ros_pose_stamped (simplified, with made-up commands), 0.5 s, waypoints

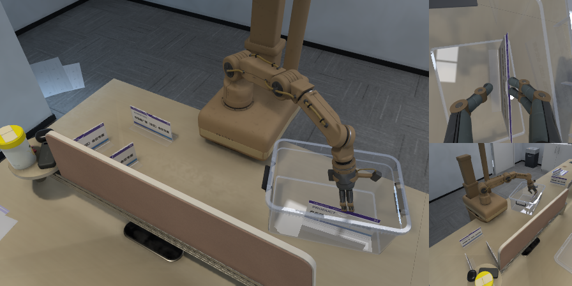R 277 475 128, 11 37 -92, 98 14 17, 24, tips 0 -19 122, 10 19 123, -10 19 123. Camera 955 431 949, -61 -36 -71, -50 87 -1
pose: {position: {x: 0.2769, y: 0.4753, z: 0.1279}, orientation: {x: -0.630, y: -0.752, z: -0.179, w: 0.078}}
gripper: {position: 0.0238}
thumb: {thumb_x: 0.0000, thumb_y: -0.0193, thumb_z: 0.1222}
index: {index_x: 0.0097, index_y: 0.0188, index_z: 0.1227}
middle: {middle_x: -0.0097, middle_y: 0.0190, middle_z: 0.1233}

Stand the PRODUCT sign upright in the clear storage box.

pose: {position: {x: 0.2765, y: 0.4756, z: 0.1125}, orientation: {x: -0.630, y: -0.752, z: -0.178, w: 0.079}}
thumb: {thumb_x: 0.0000, thumb_y: -0.0192, thumb_z: 0.1222}
index: {index_x: 0.0097, index_y: 0.0181, index_z: 0.1226}
middle: {middle_x: -0.0097, middle_y: 0.0189, middle_z: 0.1234}
